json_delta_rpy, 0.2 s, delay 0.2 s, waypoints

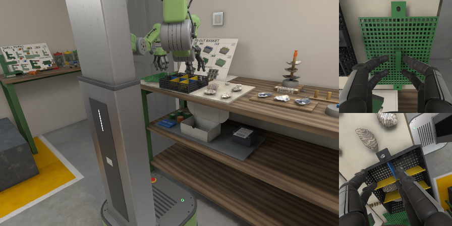R 446 27 922, 1 1 -100, -92 38 -1, 63, tips 18 -70 147, 18 9 156, -18 6 155, -18 -53 148. L 514 363 890, 0 0 -100, 4 100 -1, 30, tips 18 23 146, 18 -23 146, -18 -23 146, -18 23 147. Base. Camera -502 -716 1180, 65 65 -40, 69 -72 -6

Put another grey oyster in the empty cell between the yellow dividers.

{"right": {"position": {"x": -40.0, "y": -91.6, "z": -1.7}, "rotation": {"roll": -0.3, "pitch": 0.4, "yaw": -25.2}, "thumb": {"thumb_x": 0.0, "thumb_y": 0.5, "thumb_z": 0.2}, "index": {"index_x": 0.0, "index_y": 3.5, "index_z": 0.5}, "middle": {"middle_x": 0.0, "middle_y": 0.4, "middle_z": 0.2}, "ring": {"ring_x": 0.0, "ring_y": -0.3, "ring_z": 0.0}}, "left": {"position": {"x": 0.2, "y": 0.2, "z": -0.1}, "rotation": {"roll": 0.1, "pitch": 0.0, "yaw": 0.0}, "grip": 0.23, "thumb": {"thumb_x": 0.0, "thumb_y": -0.8, "thumb_z": -0.6}, "index": {"index_x": 0.0, "index_y": -0.3, "index_z": 0.1}, "middle": {"middle_x": 0.0, "middle_y": -0.3, "middle_z": 0.1}, "ring": {"ring_x": 0.0, "ring_y": 0.3, "ring_z": 0.1}}, "base": {"forward": -0.5, "left": 0.0, "turn_left": 0.0}}
